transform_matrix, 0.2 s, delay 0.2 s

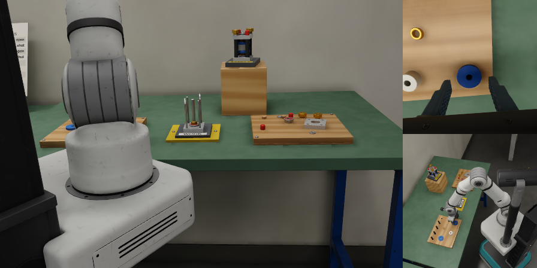R 338 330 66, 1 0 -100, 56 -83 1, 56. Base. Camera -334 -542 383, 72 61 -33, 63 -78 -4
matrix: 0.827 0.562 0.009 0.338 0.562 -0.827 -0.002 0.330 0.007 0.006 -1.000 0.066; gripper: 0.056
base: 0.000 0.000 0.000

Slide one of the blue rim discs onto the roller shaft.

matrix: 0.826 0.563 0.006 0.337 0.563 -0.826 0.004 0.330 0.007 0.001 -1.000 0.058
